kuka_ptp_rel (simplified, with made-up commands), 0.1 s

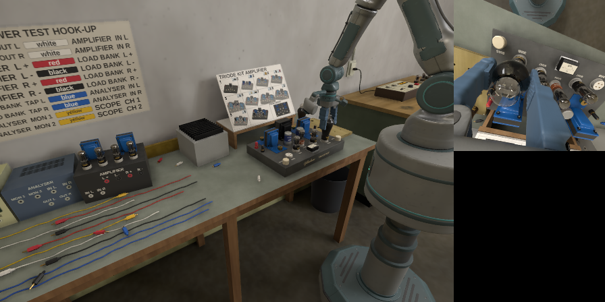R joints 8 26 133 0 21 7, 414 -57 127, 1 0 -100, 25 97 0, 58. Torso joints 254. Base. Camera 31 987 589, 62 -61 -49, -73 -69 -7

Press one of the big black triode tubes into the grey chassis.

PTP_REL {A1 -0.03, A2 0.71, A3 -0.14, A4 -0.03, A5 -0.52, A6 0.05}
GRIP(48.3)
